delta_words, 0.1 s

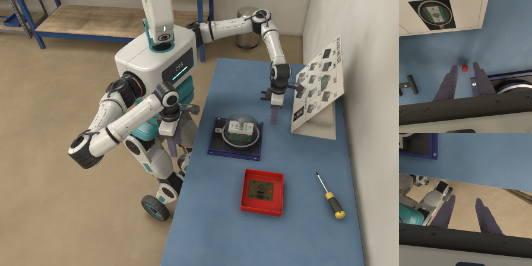R -128 878 715, 0 100 0, -20 0 -98, 50. L 288 1023 989, 0 100 0, -21 0 -98, 37. Base. Camera 1057, -4 75 67, 100 5 0

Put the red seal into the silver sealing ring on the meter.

L right 0 close 37 B500500500
